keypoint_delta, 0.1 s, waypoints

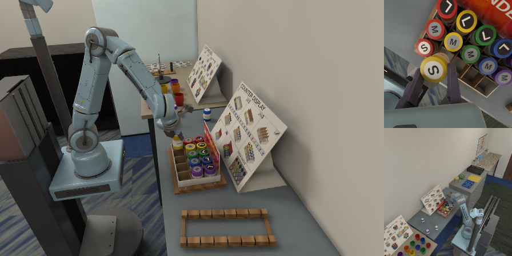R -69 559 846, 25 91 35, 82 0 -57, 41. Base. Camera 694, -2 52 85, 100 4 0

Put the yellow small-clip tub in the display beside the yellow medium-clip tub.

R501533501508500494492500504 B500500500
